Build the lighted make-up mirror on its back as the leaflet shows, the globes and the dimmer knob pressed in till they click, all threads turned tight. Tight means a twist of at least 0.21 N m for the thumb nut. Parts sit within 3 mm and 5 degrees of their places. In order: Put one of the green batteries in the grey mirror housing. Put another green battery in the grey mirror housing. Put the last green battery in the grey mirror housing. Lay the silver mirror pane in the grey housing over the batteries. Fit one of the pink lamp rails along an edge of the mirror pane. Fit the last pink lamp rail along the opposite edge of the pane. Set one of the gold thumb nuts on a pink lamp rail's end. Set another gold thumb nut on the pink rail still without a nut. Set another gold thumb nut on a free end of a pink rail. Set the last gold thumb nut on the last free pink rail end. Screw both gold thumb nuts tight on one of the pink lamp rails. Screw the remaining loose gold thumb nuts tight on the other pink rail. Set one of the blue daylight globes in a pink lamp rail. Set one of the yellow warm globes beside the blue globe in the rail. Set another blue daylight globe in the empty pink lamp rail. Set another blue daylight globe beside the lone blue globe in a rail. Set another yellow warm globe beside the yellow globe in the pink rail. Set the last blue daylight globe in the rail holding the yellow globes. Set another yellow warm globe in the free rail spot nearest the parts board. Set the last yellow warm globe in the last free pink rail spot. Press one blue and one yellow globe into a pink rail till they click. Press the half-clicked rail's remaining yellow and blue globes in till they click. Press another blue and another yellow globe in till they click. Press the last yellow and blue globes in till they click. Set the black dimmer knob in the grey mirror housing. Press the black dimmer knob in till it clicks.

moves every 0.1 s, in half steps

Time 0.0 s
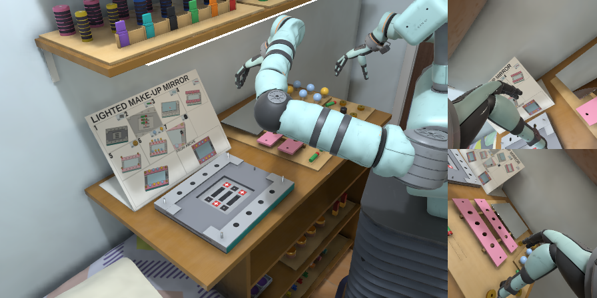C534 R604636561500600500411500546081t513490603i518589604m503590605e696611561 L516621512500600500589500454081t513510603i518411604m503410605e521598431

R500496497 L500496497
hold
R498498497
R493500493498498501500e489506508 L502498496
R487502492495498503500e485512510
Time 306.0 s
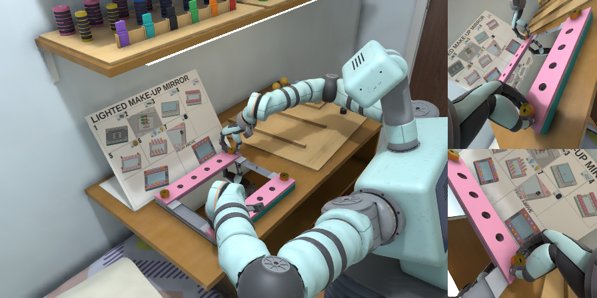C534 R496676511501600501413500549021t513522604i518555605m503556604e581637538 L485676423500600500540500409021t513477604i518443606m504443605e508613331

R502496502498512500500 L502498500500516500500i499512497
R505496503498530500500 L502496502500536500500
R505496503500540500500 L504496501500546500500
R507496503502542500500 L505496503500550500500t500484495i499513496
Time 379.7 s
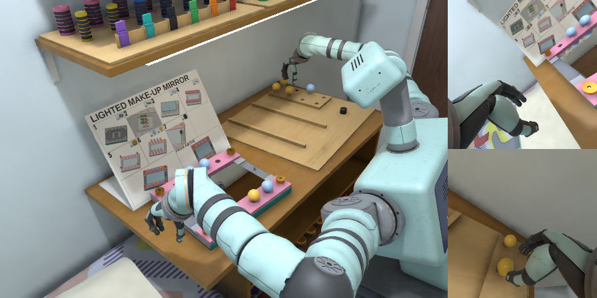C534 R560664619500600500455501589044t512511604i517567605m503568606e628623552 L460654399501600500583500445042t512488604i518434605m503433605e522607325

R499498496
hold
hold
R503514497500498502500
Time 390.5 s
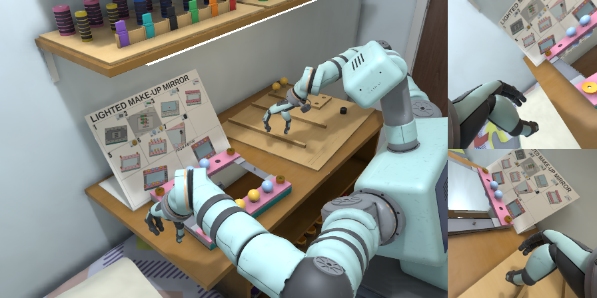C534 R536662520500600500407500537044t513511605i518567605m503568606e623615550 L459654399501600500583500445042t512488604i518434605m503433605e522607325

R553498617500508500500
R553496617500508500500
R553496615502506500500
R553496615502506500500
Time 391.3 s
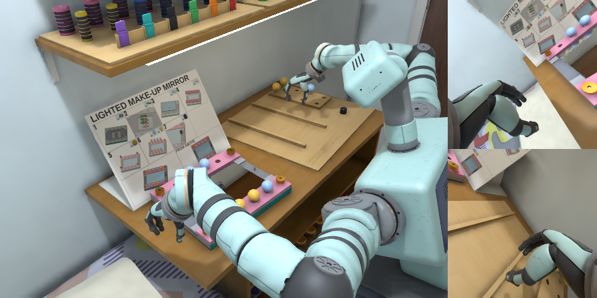C534 R560662572500600500411500546044t513511605i518567605m503568606e653618545 L460654399501600500583500445042t512488604i518434605m503433605e522607325

R551496616500506500500
R551496616502506500500
R552498613502508500500
R550498614502508500500e474508510
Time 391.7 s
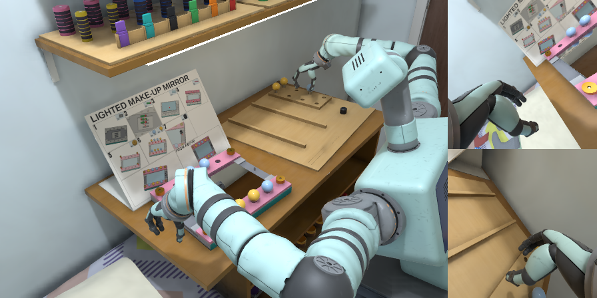C534 R571661595499600499413500550044t513511605i518567605m503568606e653619546 L460654399501600500583500445042t512488604i518434605m503433605e522607325

R548498610502506500500e458508516
R546498602504506499500e451516519
R532506571
R517514539502502498500
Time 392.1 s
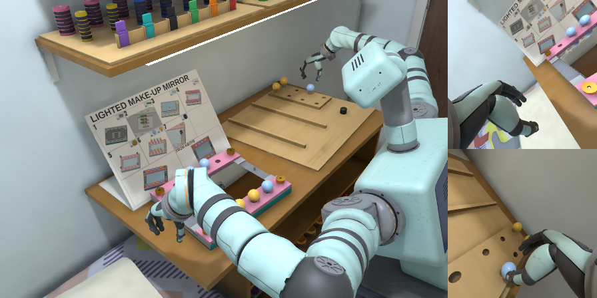C534 R582662618499600500416499554044t513511605i518567605m503568606e645622549 L460654399501600500583500445042t512488604i518434605m503433605e522607325

R506508517
hold
hold
R502498498
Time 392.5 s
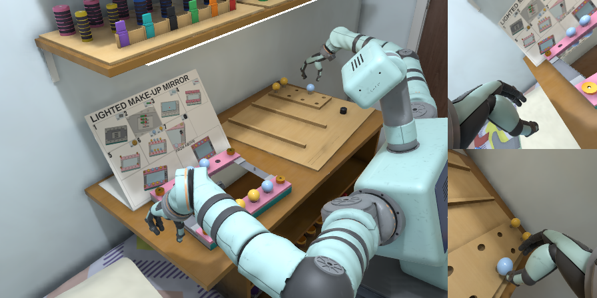C534 R583664622500600500416500554044t513511605i518567605m503568606e643623550 L460653399501600500584500445042t512488604i518434605m503433605e522607325

R502498498
hold
hold
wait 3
R499496496
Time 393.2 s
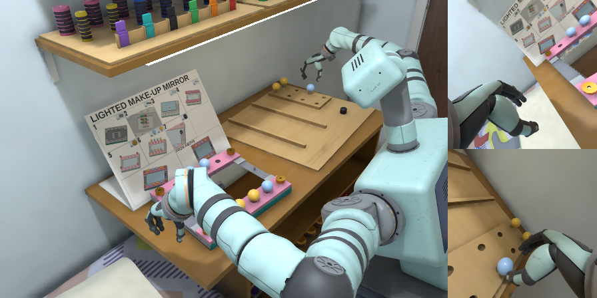C534 R583664622500600500416500554044t513511605i518567605m503568606e643623550 L460654399501600500583500445042t512488604i518434605m503433605e522607325

hold
hold
hold
R501516496
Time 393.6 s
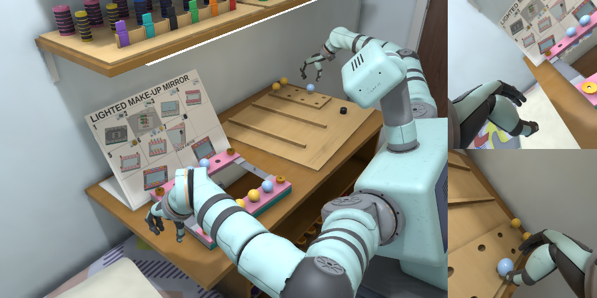C534 R583665622500600500416500554044t513511605i518567605m503568606e643623550 L460653399501600500583500445042t512488604i518434605m503433605e522607325

R501534496
R502538498500502502500
R502532498
R503518497500500500500
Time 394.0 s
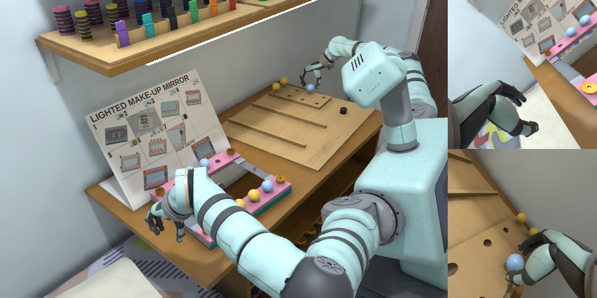C534 R583673621500600500417500555044t513511605i518567605m503568606e645625550 L460654399501600500583499445042t512488604i518434605m503433605e522607325

hold
hold
hold
Rt500507500i500494500m500494500
Rt500512500i500489500m500488500
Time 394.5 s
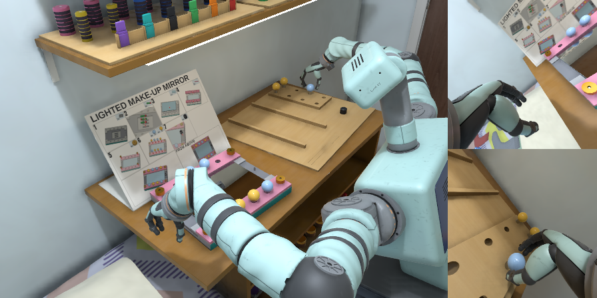C534 R583673621500600500416500555039t513514605i518565605m503565606e645625550 L460654399501600500584500445042t512488604i518434605m503433605e522607325

Rt500512500i500488500m500488500
Rt500505499i500497499m500498499
Rt501509498i500496499m500498499
Rt501514496i500494498m500497498
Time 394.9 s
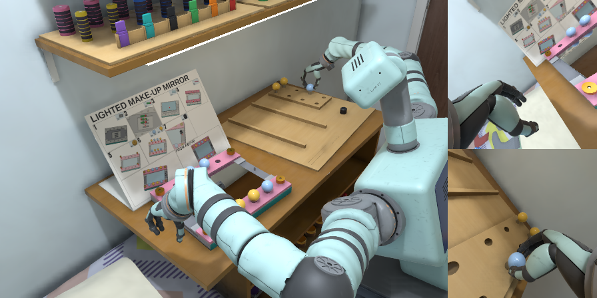C534 R583673621500600500416500555026t513521604i518559605m503559605e645625550 L460654399501600500583500445042t512488604i518434605m503433605e522607325

R502494498i499492498
R500490498t500510498m500495499
R500480498t500507499i499494499
R502464498
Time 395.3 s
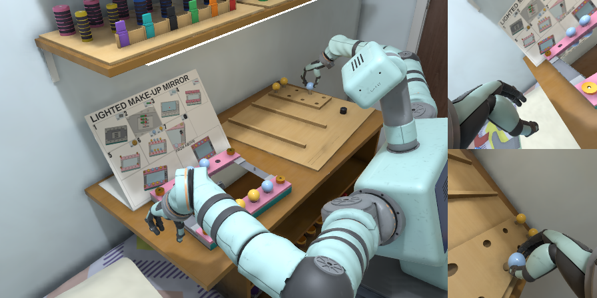C534 R583671621500600500416500555025t513521604i517558605m503558605e645625550 L460654399501600500583500445042t512488604i518434605m503433605e522607325

R496448482500498500500i500495499m501497499
R482438459500494500500t500509498
R469448429500490500500
R457470401500488500500t501511497i500494498m500496498
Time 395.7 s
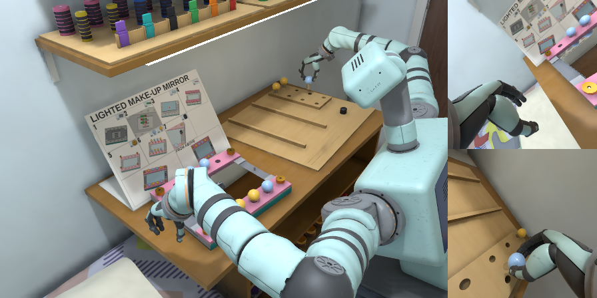C534 R577660610500600501414500551025t512521604i518558605m504559605e648621548 L460653399501600500584500445042t512488604i518434605m503433605e522607325

R450486386500486500500t501513497
R447490383498484500500i500493498m500495498
R447492383498484500500
R446494381498484500500
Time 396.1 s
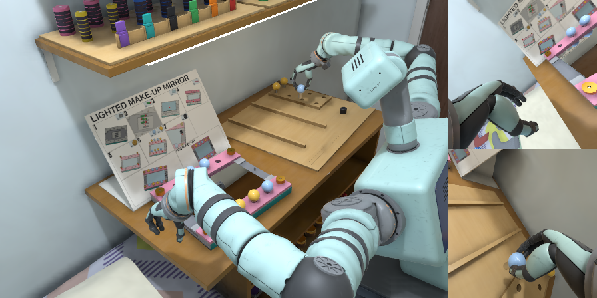C534 R565658585500600501409500541024t512522604i518557605m503559605e653618545 L460654399501600500584499445042t512488604i518434605m503433605e522607325

R448494381498484500500e484492504
R449492382498484500500e477490505
R447492383498484500500
R446494381498484500500
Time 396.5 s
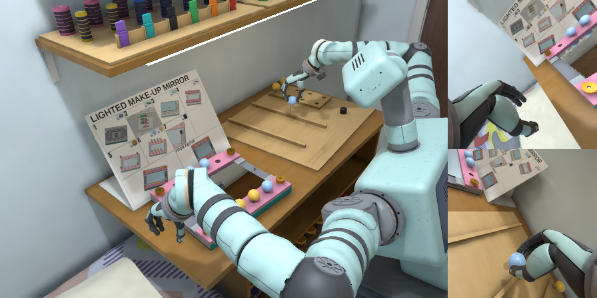C534 R552657559500600501404500530024t512522604i518557605m503559605e649617546 L460654399501600500583499445042t512488604i518434605m503433605e522607325

R447492383498484500500
R449492384498484500500
R449492382498484500500
R449490382498484500500e419490506
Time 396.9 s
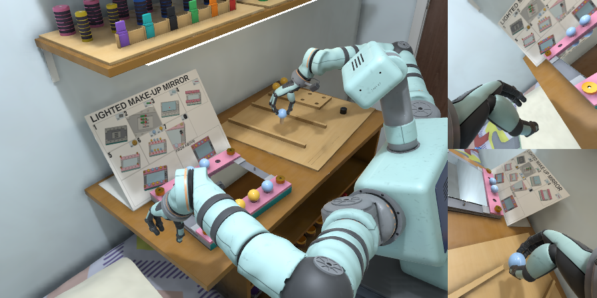C534 R540656534500600501402500518024t512522604i518557605m503559605e636616549 L460654399501600500584499445042t512488604i518434605m503433605e522607325

R449492384498484500500e412486500
R449492384498484500500
R449492384498484502500
R449492384498484502500
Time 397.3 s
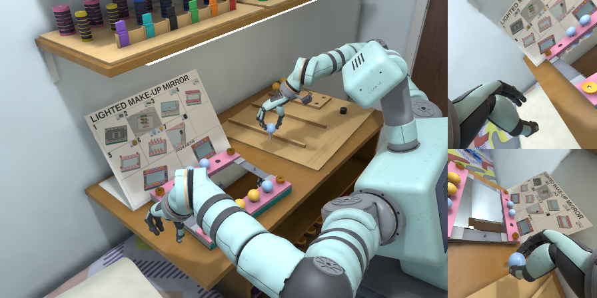C534 R529655511500600500400500507024t512522604i518557605m503559605e616613548 L460654399501600500584499445042t512488604i518434605m503433605e522607325

R450492386498486500500
R450492386500486500500
R450490386500484502500
R450490386498484502500
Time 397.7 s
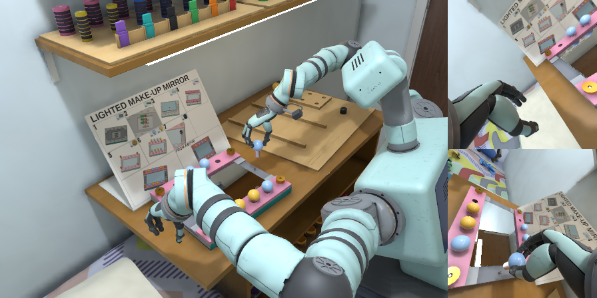C534 R514654483500600501400500494024t512522604i518557605m503559605e592610539 L459654399501600500584499445042t512488604i518434605m503433605e522607325

R450490386498484502500
R450492386498484502500
R450492386498486502500
R448490387498486502500t502513497
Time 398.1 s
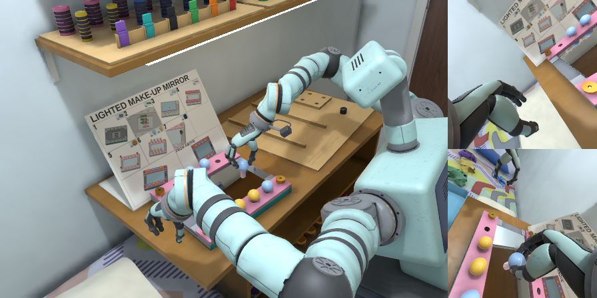C534 R502652457500600500401500483024t513522604i518557605m503559605e573608523 L459654399501600500584499445042t512488604i518434605m503433605e522607325

R448490389498484502500
R450494388498484502500
R458508407498488502500
R471528437498492502500
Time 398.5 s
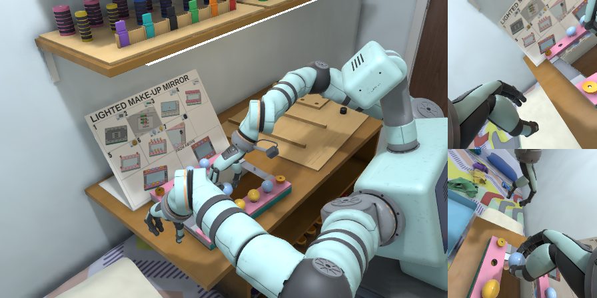C534 R491654435501600501404501473024t513522604i518558605m503559605e559611502 L459654398501600500584500445042t512488604i518434605m503433605e522607325

R485538469498494502500
R496536491
R500532502t501510497i499494499m500496499
R501528504t501508498i499496500m500497500e497516503
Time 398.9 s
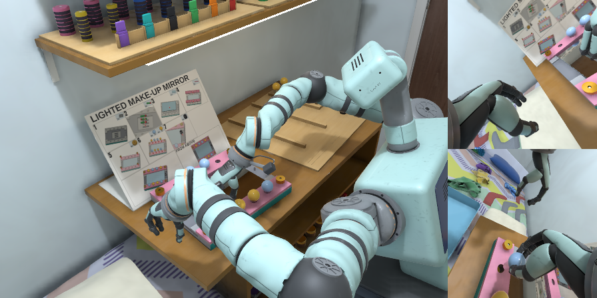C534 R490662432500600500404500471024t513522604i518558605m503559605e556616499 L459654399501600500583499445042t512488604i518434605m503433605e522607325

R502520502e498510502
R502508502i500495499
Rt500508498m500496499
hold
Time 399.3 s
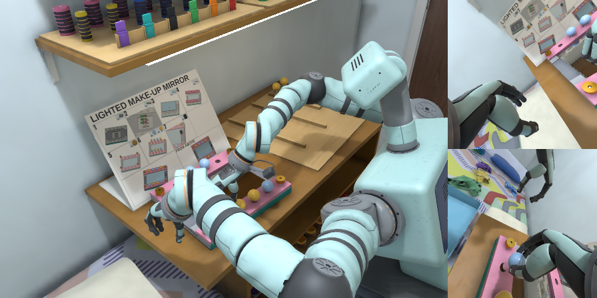C534 R489665432500600500404500471024t513522604i518558605m503559606e556617499 L459654399501600500584500445042t512488604i518434605m503433605e522607325

hold
R504496499
hold
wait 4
R505498503
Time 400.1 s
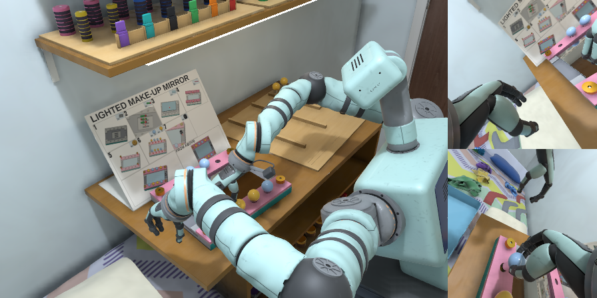C534 R490665432500600500404500471024t513522604i518558605m503559606e556617499 L459654399501600500583500445042t512488604i518434605m503433605e522607325

hold
hold
R502496502
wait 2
R504508499
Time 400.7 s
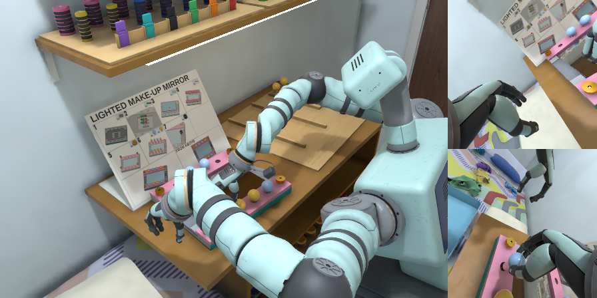C534 R490665432500600500404500471024t513522604i518558605m503559606e556617500 L459654399501600500583500445042t512488604i518434605m503433605e522607325

R504522499
R504526499
R504522499
R504512501
